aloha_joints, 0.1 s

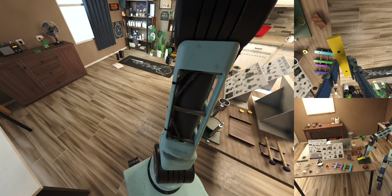R joints 24 10 -21 99 4 49 -1, 431 -364 1140, 27 -26 -93, 70 71 0, 27. Torso joints 355. Base. Camera -7 101 1493, 64 -29 -71, -42 -91 0
[0.411, 0.178, -0.360, 1.731, 0.072, 0.859, -0.014, 0.19, 0.355, 0.000, 0.000, 0.000]

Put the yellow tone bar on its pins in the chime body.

[0.412, 0.180, -0.360, 1.729, 0.074, 0.860, -0.015, 0.00, 0.355, -0.030, -0.018, 0.055]
